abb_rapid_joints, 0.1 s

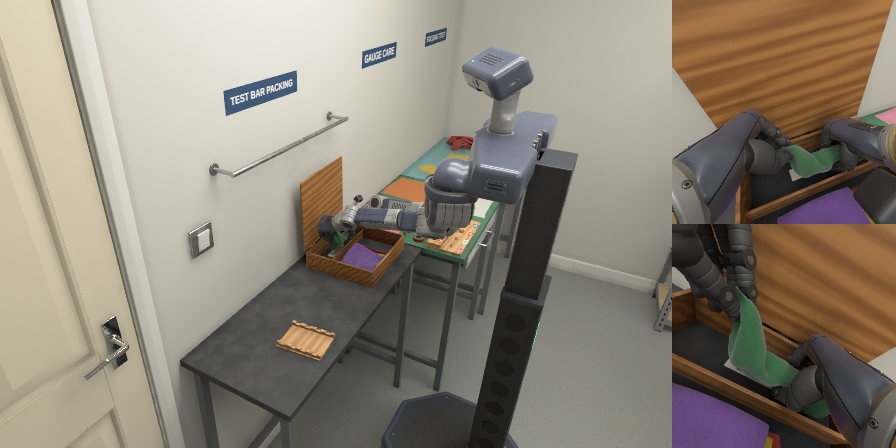R joints 15 27 -6 54 30 -40 -23, 631 -235 838, 13 20 -97, 99 3 14, 6, tips 15 26 124, 20 49 125, 6 46 125, -13 48 122, -28 62 109. L joints -60 54 81 52 -19 -29 -9, 618 -144 927, 13 -49 -86, -99 -2 -14, 0, tips 14 -43 124, 23 -54 127, 4 -49 125, -12 -47 121, -28 -49 109. Torso joints 707. Base. Camera -185 1228 1831, 44 -76 -48, -86 -50 1
T_ROB_R: MoveAbsJ [14.7,26.8,-6.1,54.0,29.7,-39.9,-23.0], vmax, fine, tool0;
T_ROB_R: g_MoveTo 6.2;
T_ROB_R: Set_thumb [14.7,26.3,123.8];
T_ROB_R: Set_index [20.2,49.0,125.2];
T_ROB_R: Set_middle [5.7,46.0,125.2];
T_ROB_R: Set_ring [-13.0,48.4,122.3];
T_ROB_R: Set_little [-28.3,62.3,108.6];
T_ROB_L: MoveAbsJ [-60.4,54.5,80.9,51.8,-19.1,-29.1,-8.8], vmax, fine, tool0;
T_ROB_L: g_MoveTo 0.0;
T_ROB_L: Set_thumb [14.0,-43.1,124.0];
T_ROB_L: Set_index [22.7,-54.1,126.8];
T_ROB_L: Set_middle [4.1,-48.9,125.1];
T_ROB_L: Set_ring [-12.4,-46.8,121.5];
T_ROB_L: Set_little [-27.9,-49.4,109.2];
Set_torso [707.2];
Set_base [0.0,0.0,0.0];

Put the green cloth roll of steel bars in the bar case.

T_ROB_R: MoveAbsJ [14.7,26.7,-6.1,54.4,29.3,-40.1,-22.8], vmax, fine, tool0;
T_ROB_R: g_MoveTo 0.0;
T_ROB_R: Set_thumb [17.4,51.6,116.0];
T_ROB_R: Set_index [19.3,33.7,118.2];
T_ROB_R: Set_middle [4.7,40.7,122.0];
T_ROB_R: Set_ring [-12.6,47.3,121.8];
T_ROB_R: Set_little [-27.8,62.3,108.6];
T_ROB_L: MoveAbsJ [-60.5,54.4,80.9,51.9,-18.9,-29.1,-8.9], vmax, fine, tool0;
T_ROB_L: Set_thumb [19.8,-80.2,102.3];
T_ROB_L: Set_index [17.6,-26.4,112.5];
T_ROB_L: Set_middle [5.1,-38.2,119.0];
T_ROB_L: Set_ring [-12.5,-47.0,121.6];
T_ROB_L: Set_little [-27.9,-49.6,109.1];
Set_base [0.0,-0.1,0.0];
